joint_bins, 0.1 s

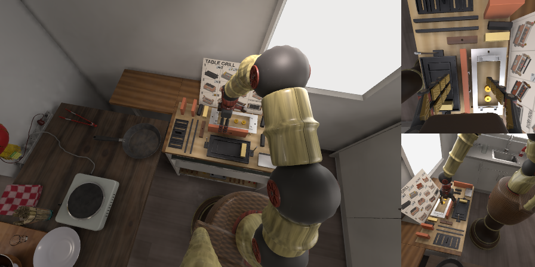R joints -28 31 33 88 0 27 -72, 531 265 130, -1 0 -100, 99 17 -1, 95. Torso joints 419. Base. Camera 35 217 1046, 38 14 -91, 36 -93 0

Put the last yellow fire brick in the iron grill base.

124 139 123 115 128 135 132 184 128 128 128 128
